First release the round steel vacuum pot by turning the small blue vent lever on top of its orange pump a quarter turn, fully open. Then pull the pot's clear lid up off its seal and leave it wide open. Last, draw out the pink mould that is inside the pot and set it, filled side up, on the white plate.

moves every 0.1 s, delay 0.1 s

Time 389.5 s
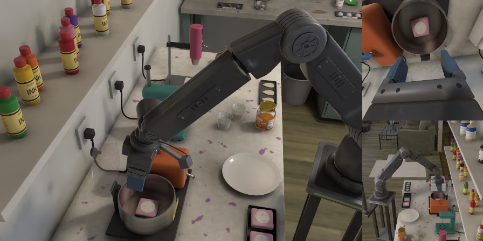C538 R479664399485599503480499402076

R504525500498500491500
R502514500499500495500
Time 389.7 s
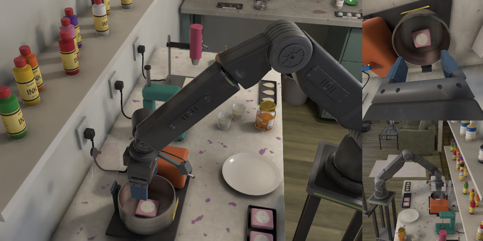C538 R481671399496600501479500402076

R500506500
hold
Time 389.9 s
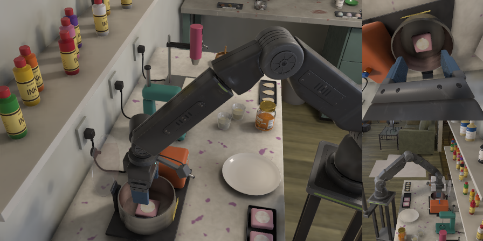C538 R481675399500600500480500402076

hold
hold
R500505500500500500494
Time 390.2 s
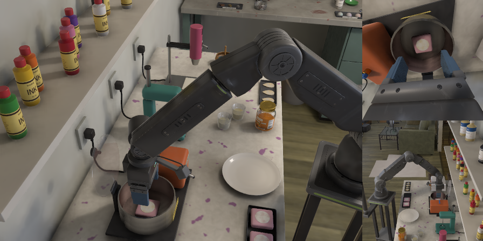C538 R481675399500600500479500402076

R500513500
R500525500
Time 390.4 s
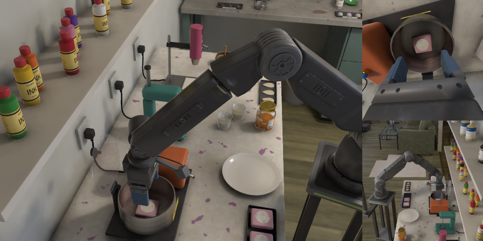C538 R481676399500600500479500402076

R500533500
R500534500
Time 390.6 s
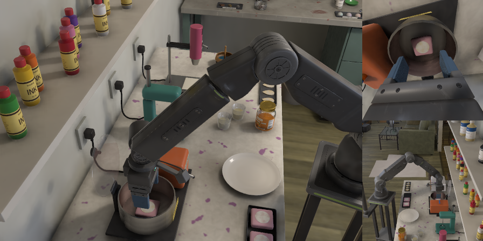C538 R481680399500600500479500402070

R500529500
R500521500
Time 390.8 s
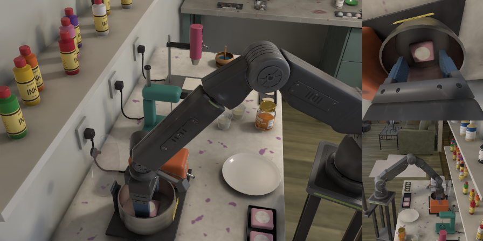C538 R481688399500600500479500402070

R500514500
R500507500
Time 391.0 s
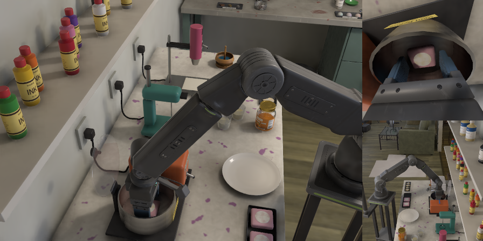C538 R481693399500600500479500402070

hold
hold
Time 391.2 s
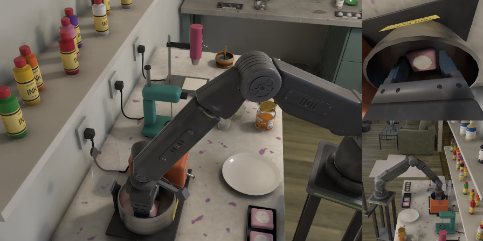C538 R481694399500600500479500402070

R500500500500500500480
hold
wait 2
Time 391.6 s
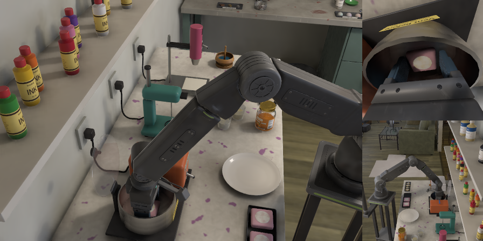C538 R481694399500600500479500402070

hold
hold
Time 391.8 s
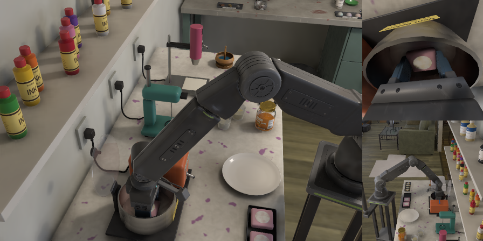C538 R481694399500600500479500402056

R500499500
R500494500
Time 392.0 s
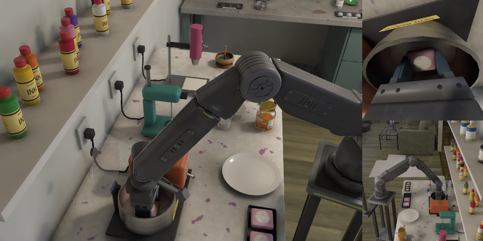C538 R481694399500600500479500402053

R500485500
R500472500
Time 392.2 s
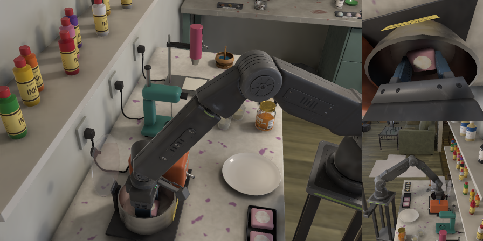C538 R481693399500600500479500402053

R500460501
R504454502500501500500
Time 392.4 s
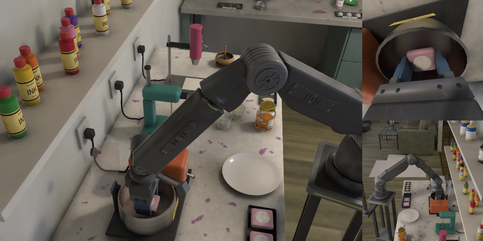C538 R481686399500600500479500402053

R510456505500502500500
R521468510500504500500
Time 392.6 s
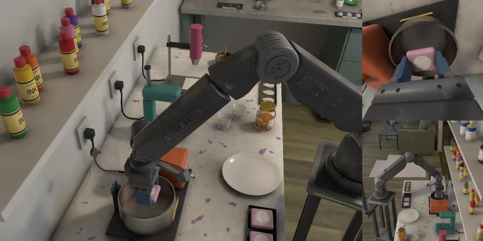C538 R482677399500600500479500402053

R532481516500506500500
R542493521500507500500
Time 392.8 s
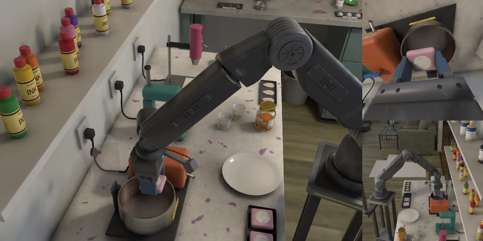C538 R487671402500600500476500403053

R547501524500508499500
R550506525500509499500
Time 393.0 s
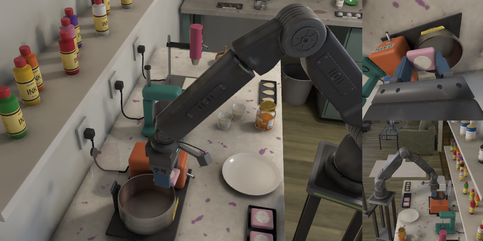C538 R497670407499600500470500404053

R551507525500510500500
R551506524500509500500
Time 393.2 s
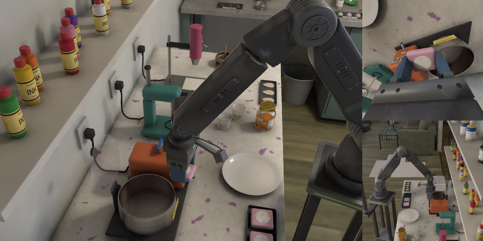C538 R507671412500600500464500407053

R550506524500509499500
R550506524500509499500
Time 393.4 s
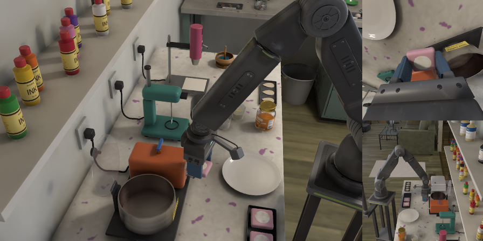C538 R518672417500600500458500409053

R551506525501509500500
R551507525501509500500
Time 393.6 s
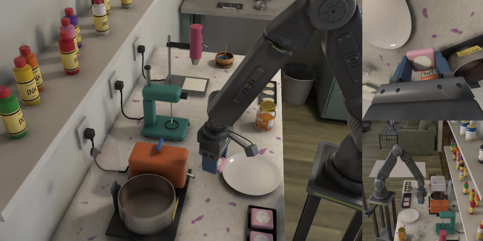C538 R528674422500600500452500412053

R549509524500509500500
R544517522500508499500
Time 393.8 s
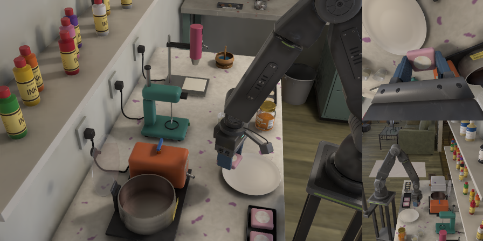C538 R539675427500600500446500416053

R538526519500507499500
R527534513500505499500
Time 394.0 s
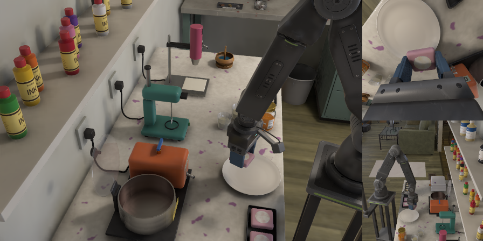C538 R548679431500600500442500419053

R516536507
R507530503501501500500
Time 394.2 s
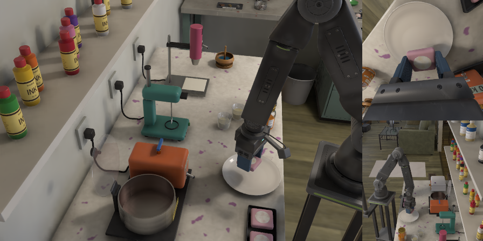C538 R553687434500600500439500421053

R502520501
R500509500
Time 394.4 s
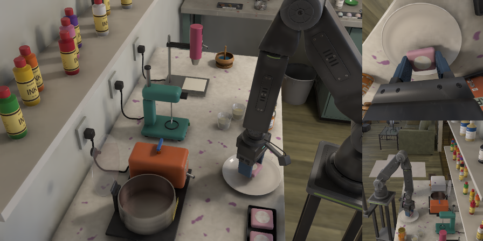C538 R554693434500600500438500421053

hold
R500500500500500500500
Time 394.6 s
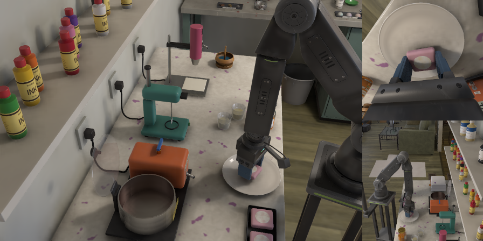C538 R554694434500600500438500421053

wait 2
R500501500
R500503500
R499506500
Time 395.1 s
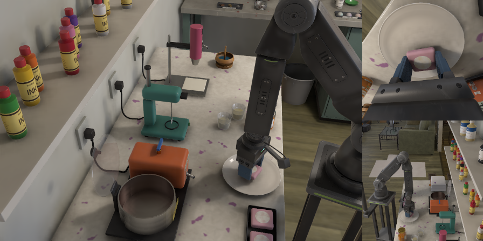C538 R554694434500600500438500421053

R500508500
R500507500
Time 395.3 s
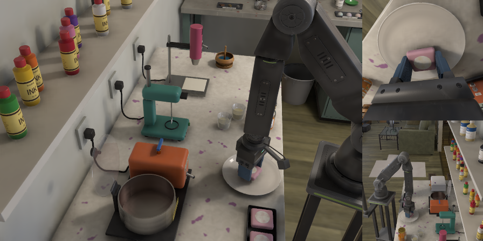C538 R554695434500600500438500421053

R500505500
hold
